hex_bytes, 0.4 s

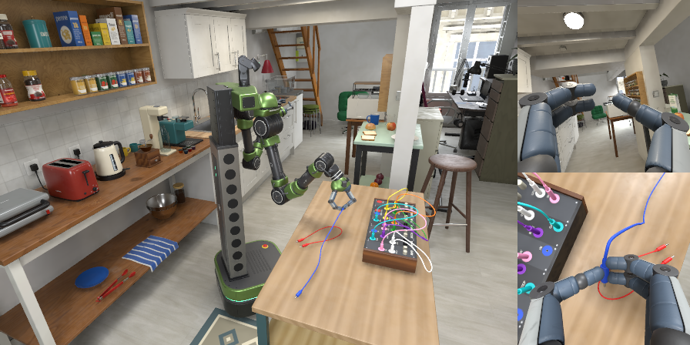R 345 726 1227, -1 86 -51, -100 -4 -5, 2, tips 0 -8 126, 12 11 130, -12 11 131. L 194 427 2355, 48 -51 71, 87 22 -44, 21, tips 0 20 130, 12 -18 131, -12 -18 131. Base. Camera 877, -2 39 92, 100 5 0

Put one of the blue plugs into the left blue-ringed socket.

71468A521839AD2778FFF800800800800800800800800800800800800800800800D5D800800800800800800800800800800800800
